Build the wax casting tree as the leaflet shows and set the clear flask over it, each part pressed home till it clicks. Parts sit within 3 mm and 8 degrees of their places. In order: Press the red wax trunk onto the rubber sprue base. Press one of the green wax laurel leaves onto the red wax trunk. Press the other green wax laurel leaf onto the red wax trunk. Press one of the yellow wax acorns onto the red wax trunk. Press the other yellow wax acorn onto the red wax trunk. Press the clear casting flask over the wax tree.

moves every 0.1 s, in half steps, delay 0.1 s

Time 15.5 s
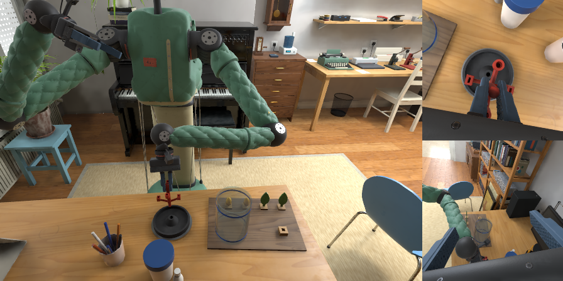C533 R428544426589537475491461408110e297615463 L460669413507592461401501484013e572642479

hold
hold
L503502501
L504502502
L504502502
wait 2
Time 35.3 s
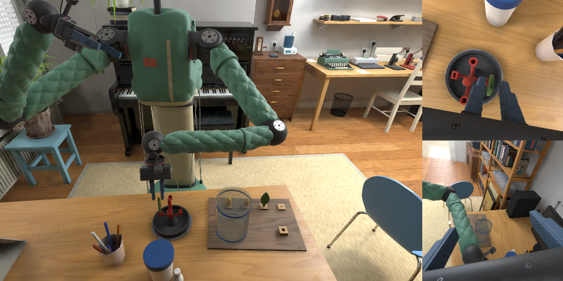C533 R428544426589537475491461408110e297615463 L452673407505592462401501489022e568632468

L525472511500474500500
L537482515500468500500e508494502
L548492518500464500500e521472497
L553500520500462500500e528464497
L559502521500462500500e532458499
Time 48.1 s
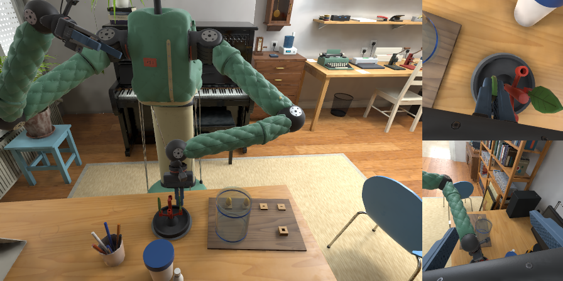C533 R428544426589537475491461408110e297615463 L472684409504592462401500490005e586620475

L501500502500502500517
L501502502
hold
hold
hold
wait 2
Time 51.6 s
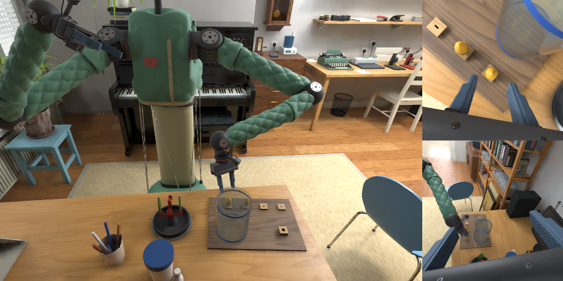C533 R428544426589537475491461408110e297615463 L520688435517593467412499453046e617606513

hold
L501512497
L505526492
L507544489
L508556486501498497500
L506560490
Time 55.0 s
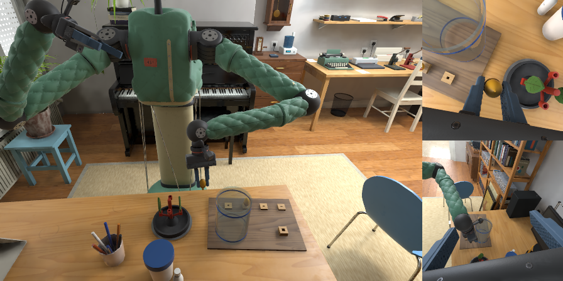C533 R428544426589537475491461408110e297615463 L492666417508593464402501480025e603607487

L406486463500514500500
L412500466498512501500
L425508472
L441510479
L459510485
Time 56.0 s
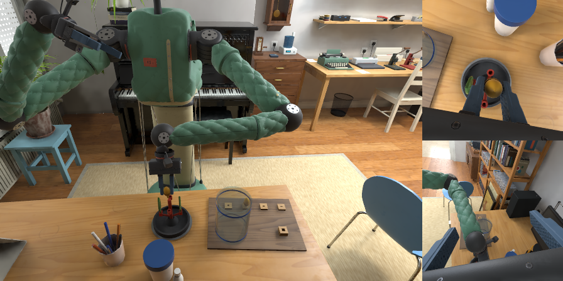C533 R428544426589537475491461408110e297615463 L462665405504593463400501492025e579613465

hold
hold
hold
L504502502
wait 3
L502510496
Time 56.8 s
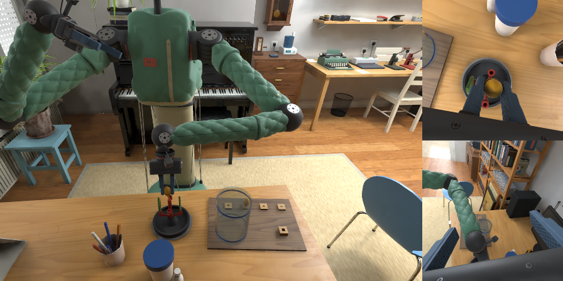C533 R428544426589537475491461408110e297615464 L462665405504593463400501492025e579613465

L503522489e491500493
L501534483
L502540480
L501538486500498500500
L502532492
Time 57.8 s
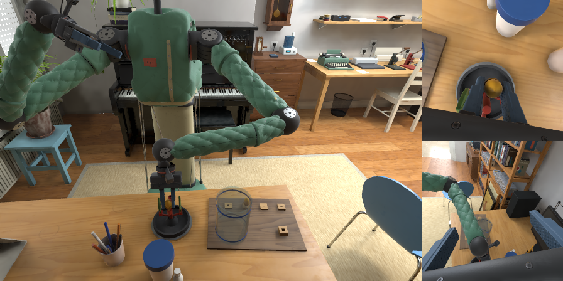C533 R428544426589537475491461408110e297615463 L462677400504593463400501491025e577617466

hold
hold
hold
L501508502
L501516502
L501520502
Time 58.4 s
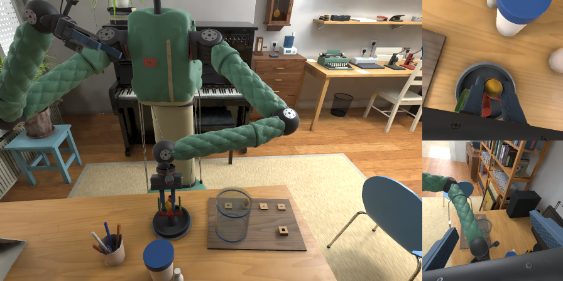C533 R428544426589537475491461408110e297615463 L462679400504593463400501491025e577618466

L501520502
L501522502
L501522502
L501514502
L501506502
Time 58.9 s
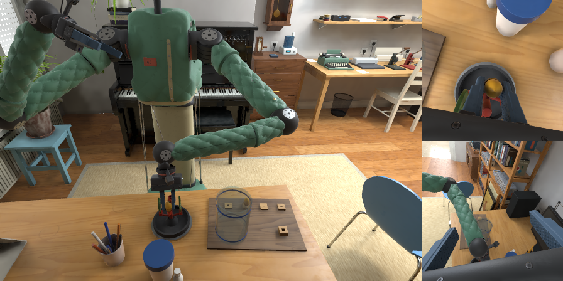C533 R428544427589537475491461408110e297615464 L462679400504592462400501491025e577619466

hold
L501504502
hold
hold
L501500502
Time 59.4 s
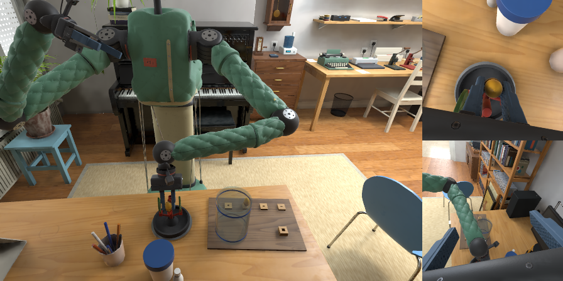C533 R428544426589537475491461408110e297615463 L462679400504593463400501491025e577619466

L501496502
hold
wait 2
L501498502500500500513
L501500502
L501502502
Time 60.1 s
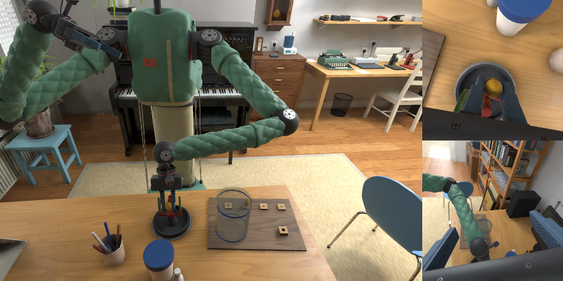C533 R428544426589537475491461408110e297615463 L462679400504593463400501491025e577619466

hold
hold
hold
hold
L501486502e498490492
L501470502e500480488
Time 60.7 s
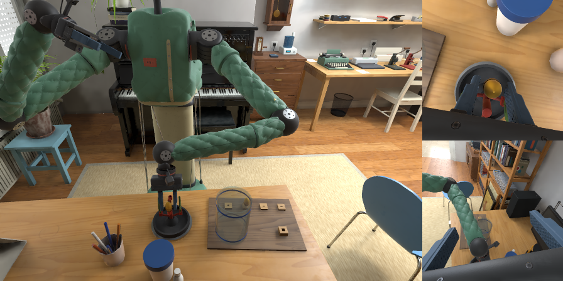C533 R428544426589537475491461408110e297615463 L462680400504593463400501491038e577619466

L499452503
L503444505
L511448507500498500500
L523464515500496500500
L544482523498494501500
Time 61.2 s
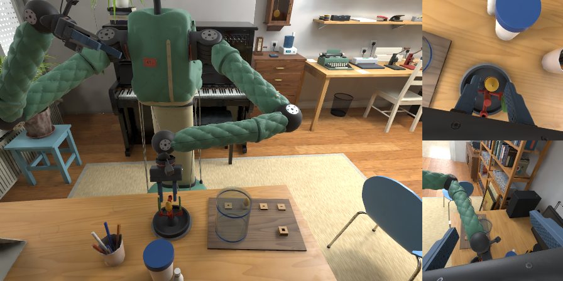C533 R428544426589537475491461408110e297615463 L463667400504593463400501490038e579613465

L566498533498492501500
L586512540500492500500e562486554
L594524544500492500508e567484562
L598530544500492500500
L596532545500492500500
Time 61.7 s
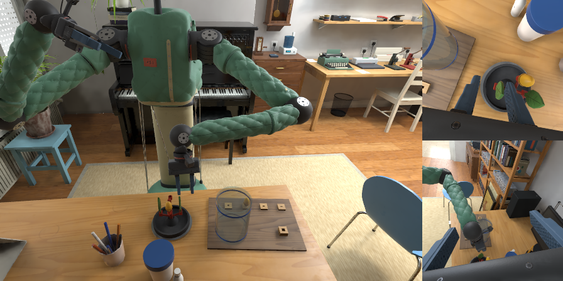C533 R428544426589537475491461408110e297615463 L481667408506593463401500484038e594610477

L595532543500494500500
L595534543500494500500
L592534545500494500500e556474574
L594534544e552470576
L590534542500496500500e547472575
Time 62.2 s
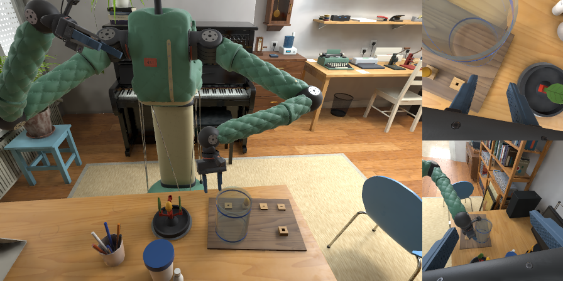C533 R428544426589537475491461408110e297615463 L507676420508593463402500478046e612605500

L594536544e543470577
L590532542500498500500e537466571
L586530540499498498500
L573528536
L557524529
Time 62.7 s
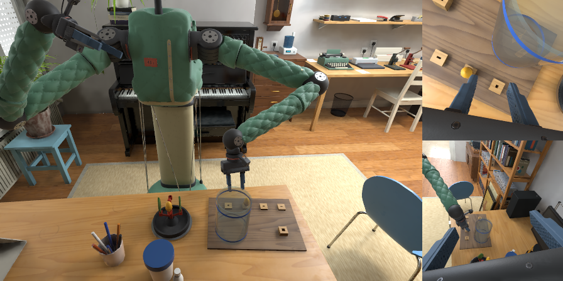C533 R428544426589537475491461408110e297615463 L532684431509592463403500475046e624596522

L542516519
L526510512
L511504507
hold
hold
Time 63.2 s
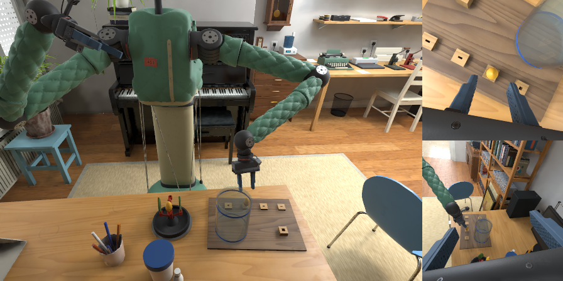C533 R428544426589537475491461408110e297616464 L542688435509592463403500475046e627592531

hold
hold
hold
L497500502
L496500500
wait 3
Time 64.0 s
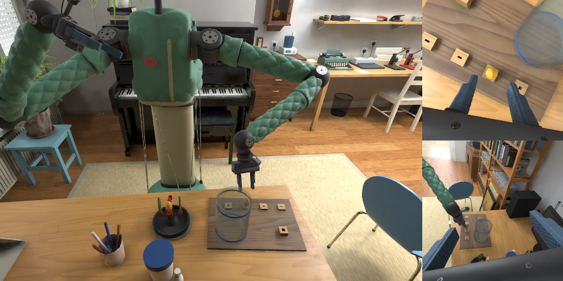C533 R428544426589537475491461408110e297616464 L541688435509592463403500475046e627593530

L501512497
L502526492
L502544487
L502556485501500502500
L502560487
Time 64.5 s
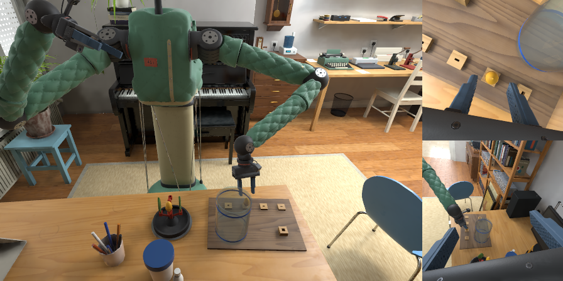C533 R428544426589537475491461408110e297616464 L542695433509593463403500475046e626595529

L501554490e486526476
L500540496e489516478
L499526498
L500512500
L498504501
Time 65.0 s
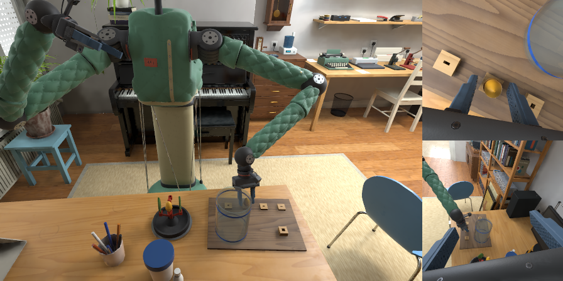C533 R428544426589537475491461408110e297616463 L543706431509593464403500475046e624600525

hold
L498500504500500500460
L498500504500500500460
L498500501499500498460
L498500501499500498466
hold
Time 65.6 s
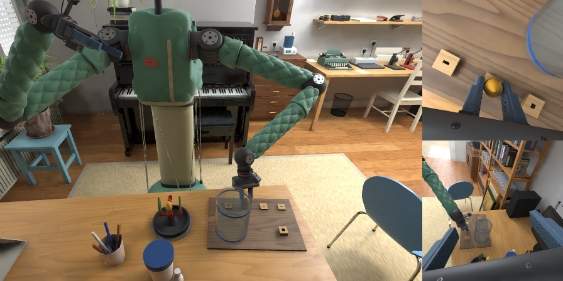C533 R428544426589537475491461408110e297616463 L543706431509593464403500475025e624601525

hold
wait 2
L498486501
L497470502
L488456500
L476446498500502500500
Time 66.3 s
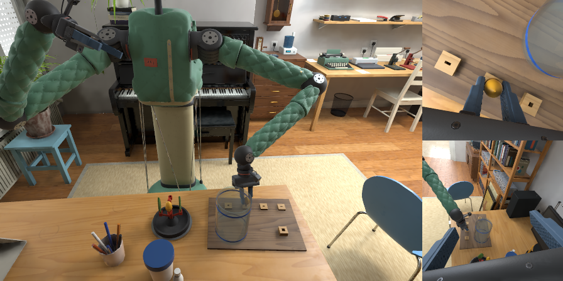C533 R428544426589537475491461408110e297616463 L542703431509593464403500475025e624599525

L450438497500504500500
L430436495500506500500
L417436493502506499500e479508445
L410434493502506499500e474512436
L408436494500506500500e469514432
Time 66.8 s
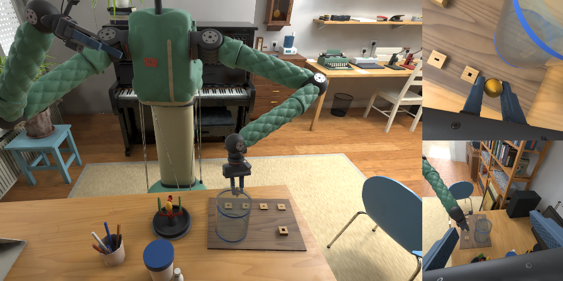C533 R428544426589537475491461408110e297616464 L529687429508593463402500479025e622599519

L406440495500506500500e465518430
L407440492500506500500e461518426
L407442492500506500500e456516422
L404446494e447518415
L401450494500504500500e441520412
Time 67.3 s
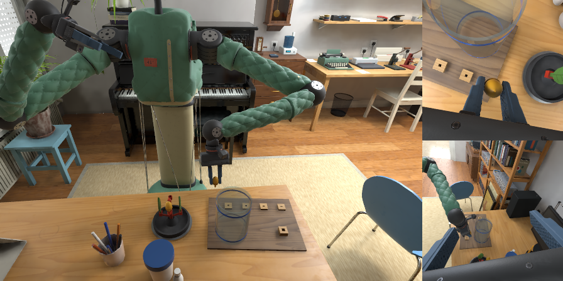C533 R428544426589537475491461408110e297615463 L507672427506593463401500484025e613603502

L398458493500506500500e433520410
L395466492500506500500
L395478492500504500500
L398490493500504500500
L414502493e426524434
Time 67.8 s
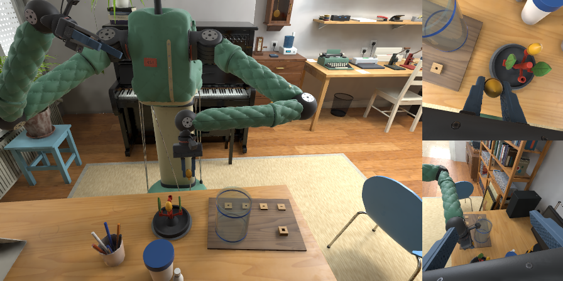C533 R428544426589537475491461408110e297615463 L477660425504593463401500489025e596609479

L430508495e436518447
L450510497e453514463
L468510501
hold
hold
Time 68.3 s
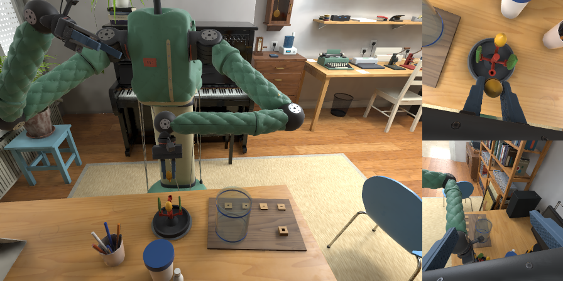C533 R428544426589537475491461408110e297615463 L460662423504593463401500490025e581614468

hold
L501500502
hold
hold
L503502501
L504502502
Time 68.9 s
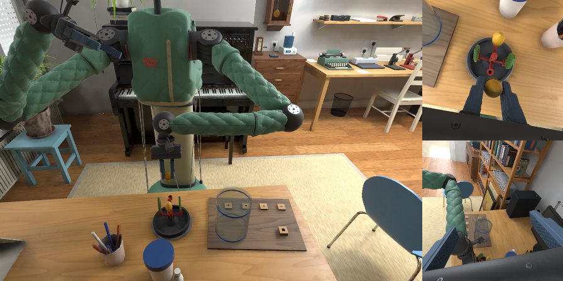C533 R428544426589537475491461408110e297615463 L460662423504593463401500490025e581615467

hold
hold
hold
L502514496
L501528490
L501542483
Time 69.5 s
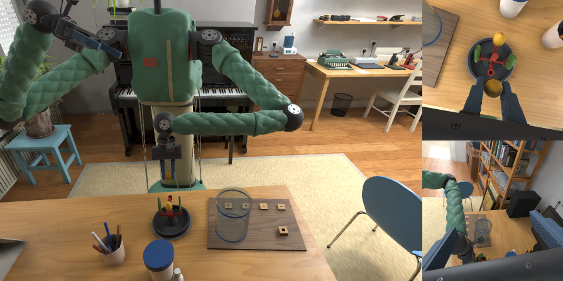C533 R428544426589537475491461408110e297615463 L460663422504593463401500490025e581615468

L502550480498500501500
L504548484
L502538492
L502528499
L501522502e494502497
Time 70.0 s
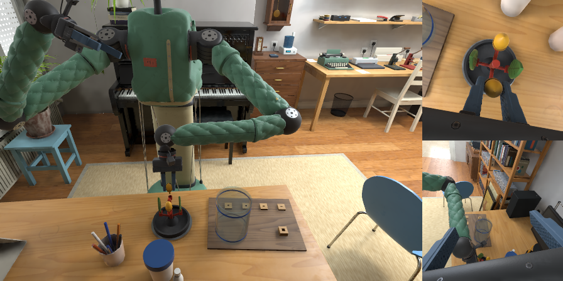C533 R428544426589537475491461408110e297615463 L461674418504593463401500490025e581620470

L501518502
L501514502
hold
hold
hold
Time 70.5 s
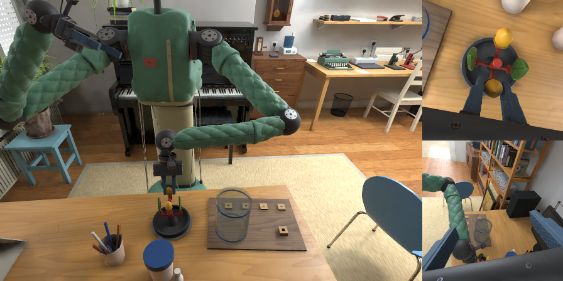C533 R428544426589537475491461408110e297615463 L461678418504593463401500490025e580621470

L501510502
L501516502
L501520502
L501520502
L501522502
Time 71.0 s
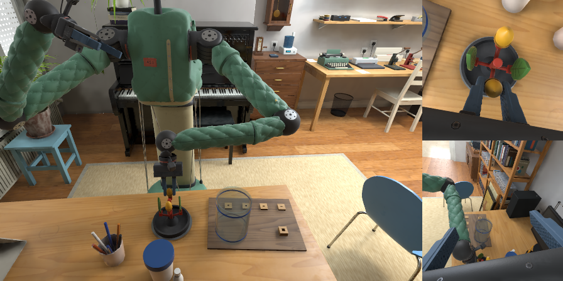C533 R428544426589537475491461408110e297615463 L461680418503593462401499490025e580622471

hold
L501516502
L501508502
L501506502502500499500
hold
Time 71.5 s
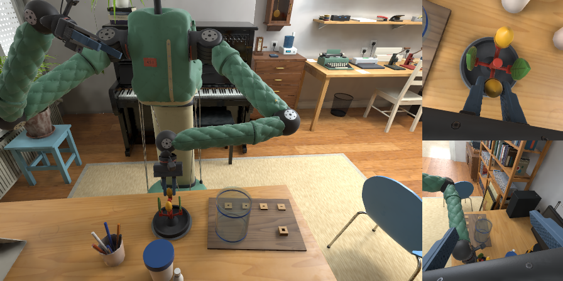C533 R428544426589537475491461408110e297616464 L461680418503592462401499490025e580622471

hold
hold
L501502502
L501498502
hold
hold
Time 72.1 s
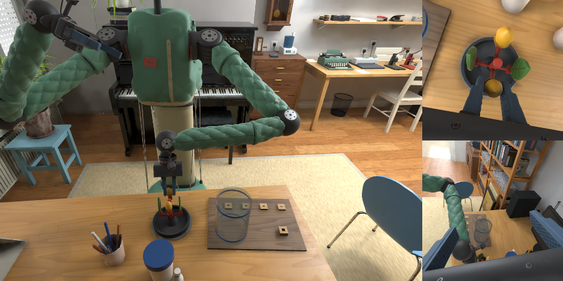C533 R428544426589537475491461408110e297615463 L461680418503593462401499490025e580622471

hold
L501500502499500498514
L501502502
hold
hold
hold
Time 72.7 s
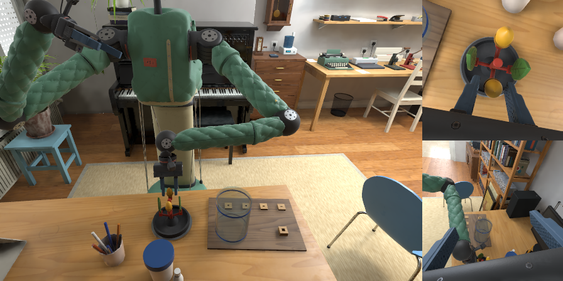C533 R428544426589537475491461408110e297615463 L461680418504592462401500490039e580622471

hold
hold
L501488502
L501474502
L501456502e501476486
L502446503e502470485
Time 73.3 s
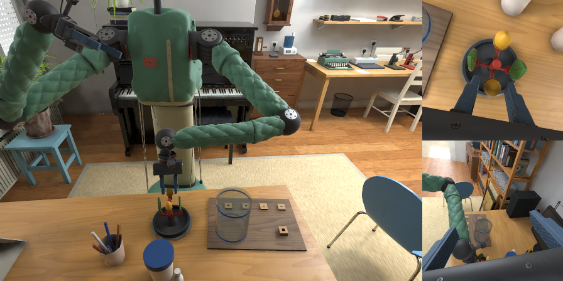C533 R428544426589537475491461408110e297615463 L461676418504592462401500490039e580621470

L510450501
L522462498
L545472494
L569476487500498500500
L588482483
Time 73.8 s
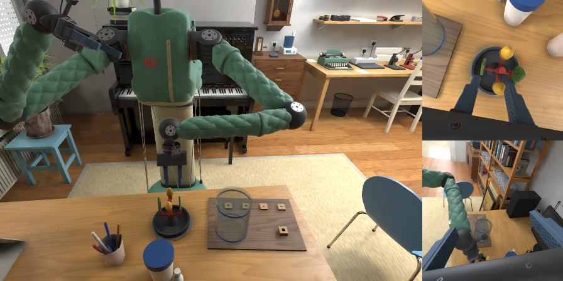C533 R428544426589537475491461408110e297615463 L468664416504592462401500490039e585614471

L597484480498498501540e565458550
L600486480498500501540
L602486479499500498540
L600490480
L597490480500498500500
